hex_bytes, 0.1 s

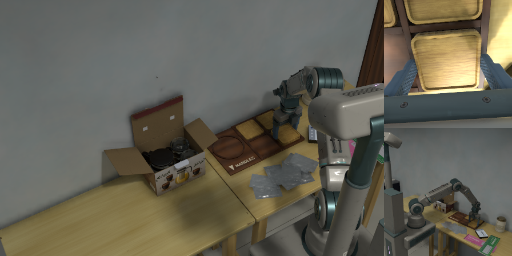R 333 1431 1444, 0 100 0, 86 0 51, 89. Base. Camera 2214, -2 70 72, 100 3 0

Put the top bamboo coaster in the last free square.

7FB7CA7CE800800800429800800800
